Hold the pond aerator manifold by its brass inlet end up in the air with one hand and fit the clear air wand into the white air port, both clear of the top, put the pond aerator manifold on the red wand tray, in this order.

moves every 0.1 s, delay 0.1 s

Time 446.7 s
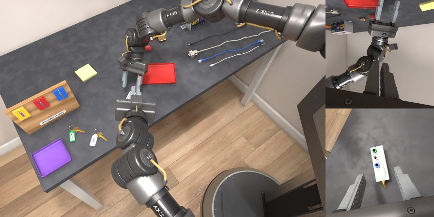C559 R468705397482586452406500534048e539615413 L479653360492531595402480499004e522642246

R498525492
R498524493
R498519495
R499512497
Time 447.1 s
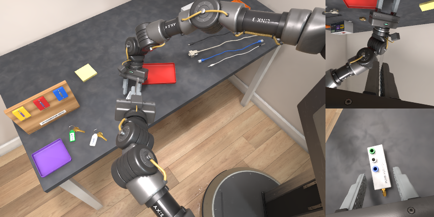C559 R467715394482586452406500535048e538623408 L479653360492531595402480499004e522642246

R500507497
R500503499
hold
hold
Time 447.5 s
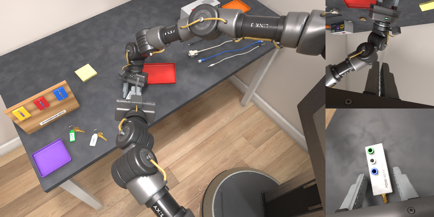C559 R467718393482586452406500535048e537626405 L479653360492531595402480499004e522642246

R500500500500500500460
R500500500500500500460
R500500500500500500460
hold
R500499500500500500468
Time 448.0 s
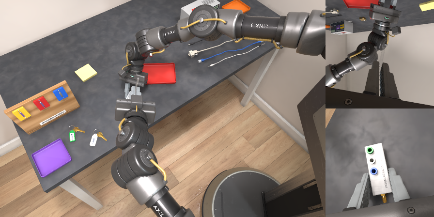C559 R466718393482586452406500535030e537627405 L479653360492531595402480499004e522642246

hold
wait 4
R500494499
R501486499
R501477496501498501500
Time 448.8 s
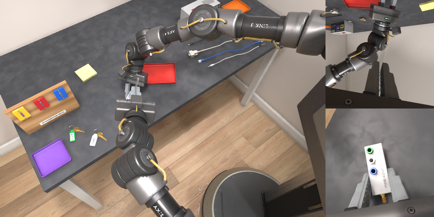C559 R466718393482586452406500535029e537626405 L479653360492531595402480499004e522642246

R502470492503495502500
R503466485505491503500e500467510
R505465480506487503500e500467505 L500501499
R506467475507485504500 L499505500
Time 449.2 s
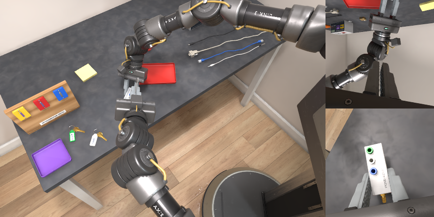C559 R467707390483587455404496529029e538614411 L479653360492531595402480499004e522642246

R505469472508483504500 L498511502
R505471472508483505500e497472494 L497518504
R505472473508484505500e497474493 L496524505
R504476478507486504500e497478493 L495525505
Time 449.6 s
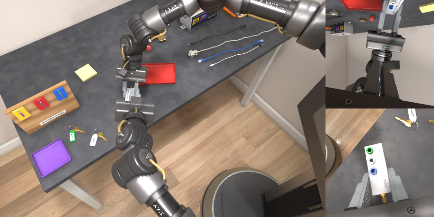C559 R469694379487591461401487505029e537601410 L478657360493531595402480499004e523643247

R503481483505489503500e497482492 L495522504
R502488488503493502500 L497516503
R501493493502496501500 L498509502
hold
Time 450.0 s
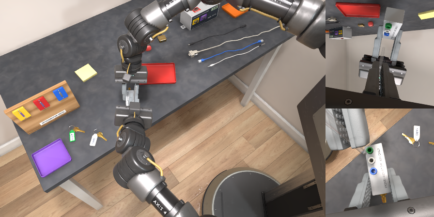C559 R470685371488593467402483488029e536593408 L476667362492531595402480499004e524645251

L500501500
hold
hold
L499504500
L498508500
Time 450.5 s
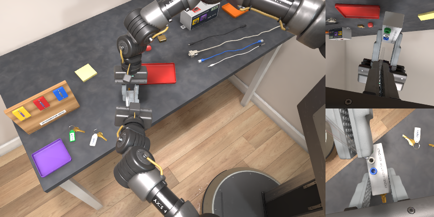C559 R470685371488594467403483486029e536592407 L476668363492531595402480499004e524645251

L498510501
L498511502
L498511502
R501499500 L498511502
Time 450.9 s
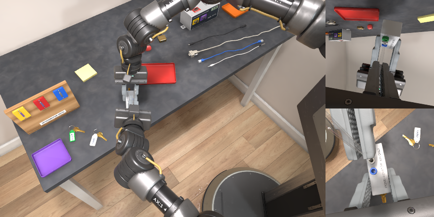C559 R470685371488594467403483486029e536592407 L475672363492531595402480499004e525645253

R501499500500501500500 L498510502501498499500
R501499499499503500500 L498510501502495499500
R502498499498505501500 L498508501502491498500
R502497499497507502500 L498506500503486497500
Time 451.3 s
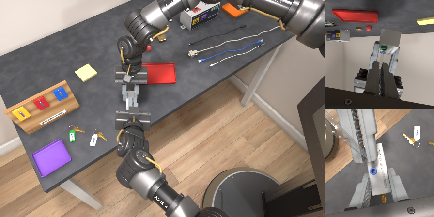C559 R470686371487594468402483488029e536592408 L475675364490530595402481496004e526647254

R503496498497508502500 L498505500503484497500
R503496498496508502500 L499505500503483496500
R503496498496508502500 L498505500503483496500
R503496498496508502500 L497507500503483496500e519522501
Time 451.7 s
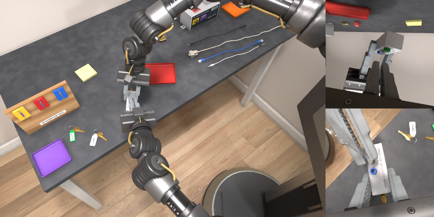C559 R471686371481593468402480500029e539593412 L474676364472526592404486475004e533659251

R502496499497507501500 L498506500503486497500
R502496498497505501500 L498506500502489497500
L498506499500494498500
hold
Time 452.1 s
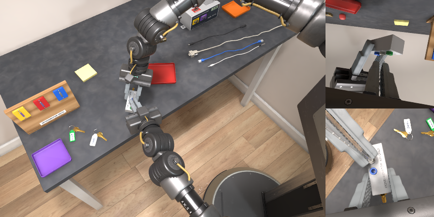C559 R472686372476592469403478511029e541594415 L474677364456523587410492457004e540666251

hold
hold
L499503500
R501495498 L500501499
L500497498
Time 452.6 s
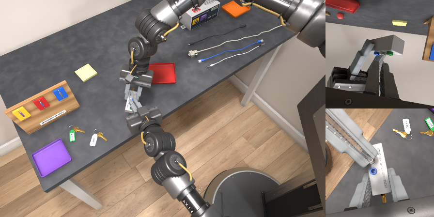C559 R472686372475592469403478511029e541594416 L474677364455524586411492455004e540667252

L501495498
L501495498
hold
hold
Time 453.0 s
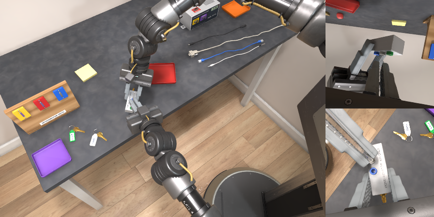C559 R472685371476591467403478511029e542594416 L474676363454525586411492455004e540667251

hold
L500498499500500500526
hold
hold
hold
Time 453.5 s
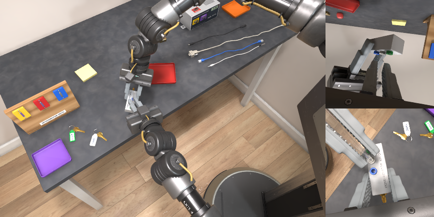C559 R472685371475591467403478511029e542594416 L474675363454524586411492455017e540666251

hold
hold
L502499497
L505497492
R501500501499501500500 L510495483
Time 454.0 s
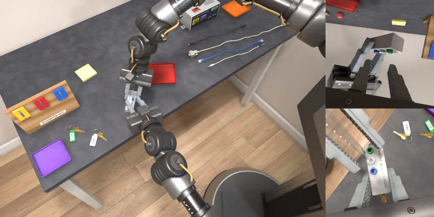C559 R472685371475591467403478511029e542594416 L474675363454525586411492455030e540667250

R502500504499502500500 L515492473
R505501511499505500500 L518490466
R509502519498508499500 L519489463
R512504530496512498500 L518491468
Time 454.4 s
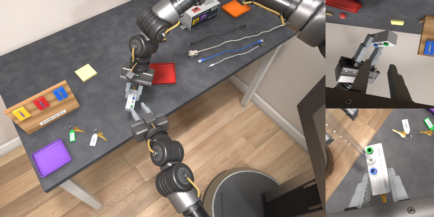C559 R473685373474591467404478515029e543595418 L480672353454525585411492455030e542671240

R515505538494515498500 L514493478
R517507543494517498500 L508496487
R518510546494518498500
R518512546493519497500 L501500499
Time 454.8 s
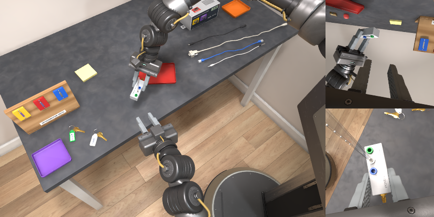C559 R479688388470589466408482536029e553598430 L485669342454525585411492455030e545674229

R518514545493519498500
R518517545494518498500
R518520544494518498500
R517524542494517498500
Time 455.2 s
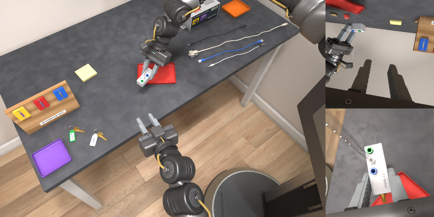C559 R486694407464587467421490560029e566604440 L485669342454525586411492455030e545674229

R516528540495516498500
R514528536496514498500
R511524528497512498500
R508517520498508499500 L500499499
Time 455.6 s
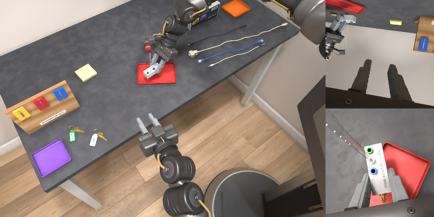C559 R493705424459586469436498577029e575611445 L486669342454525586411492455030e545674229

R504509510499505500500
R502504504
hold
hold
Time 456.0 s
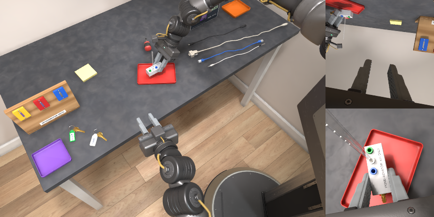C559 R495710429458586471443500582029e577614445 L486669342454525586411492455030e545674229

hold
R500502500e497498499
R500506500
R500510500
R500513499 L500500500
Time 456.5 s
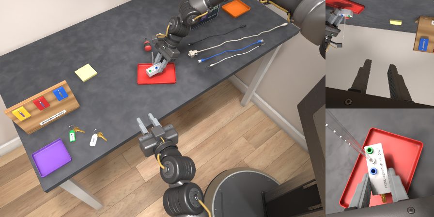C559 R495711430457586471443500582029e576613445 L486669342454525586411492455030e545674229

R500513499
R501511500
R501507500
R500503500
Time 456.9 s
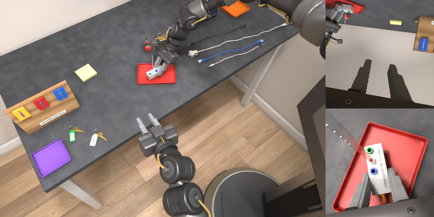C559 R495717429458586471443500582029e574617444 L485669342454525586411492455030e544674229

hold
R500500500
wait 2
R500500500500500500521
hold
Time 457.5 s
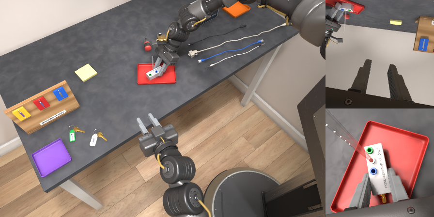C559 R495717429458586471443500582029e574617443 L486669342454525586411492455030e545674229

hold
hold
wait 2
R501498500
R502494501
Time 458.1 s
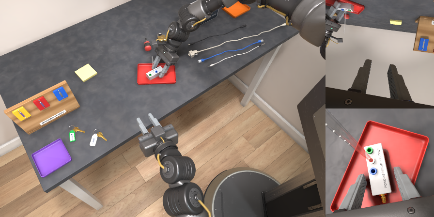C559 R495717429458586471443500582050e574617443 L486669342454525586411492455030e545674229

R504487503
R507478504
R511470507
R514461509
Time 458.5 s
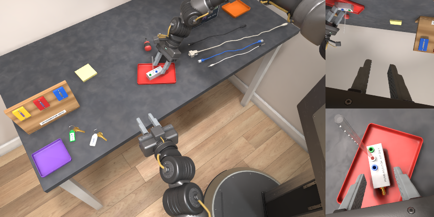C559 R497711431457586471443500582050e577614445 L485669342454525586411492455030e545674229

R516458511
R516459511
R513465509
R509474507
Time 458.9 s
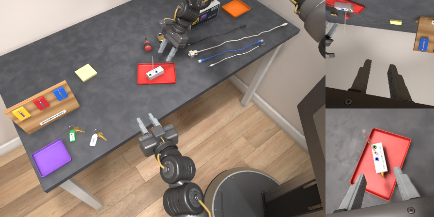C559 R504694435457586471444500583050e588606450 L486669342454524586411492455030e545674229

R505485504
R502493501
hold
hold
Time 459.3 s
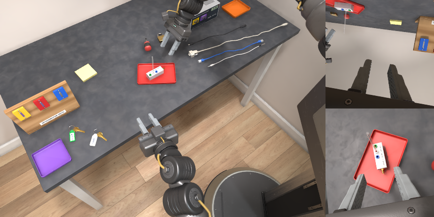C559 R506688437457586471443500582050e593603452 L486669342454525586411492455030e545674229

hold
hold
hold
hold
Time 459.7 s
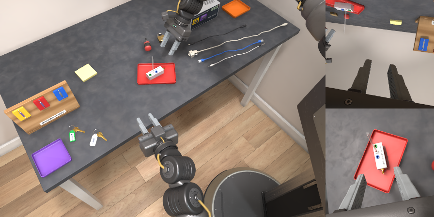C559 R506688437458586471443500582050e593603452 L486669342454525586411492455030e545674229

hold
hold
hold
hold
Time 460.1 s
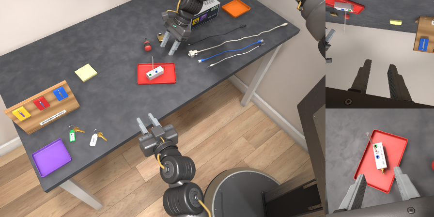C559 R506688437458586471443500582050e593603452 L486669342454525586411492455030e545674229

done
